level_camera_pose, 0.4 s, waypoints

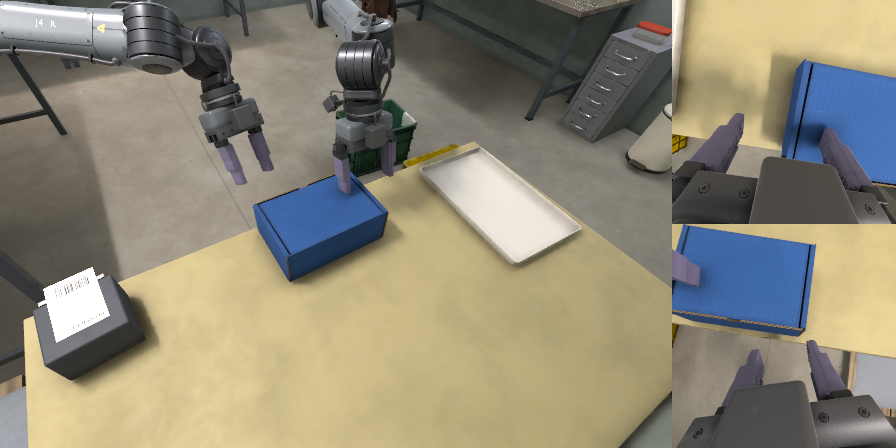R -138 441 500, 34 84 -42, -65 -12 -75, 54. L 81 465 520, 14 96 -24, -86 0 -52, 93. Base. Camera 555, 3 76 65, 100 -4 0
R466610375534584458435488425054 L520616380514596476414500448093 B500500500

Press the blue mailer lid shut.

R451610365554572456466471411037 L520613380514596476414500450088
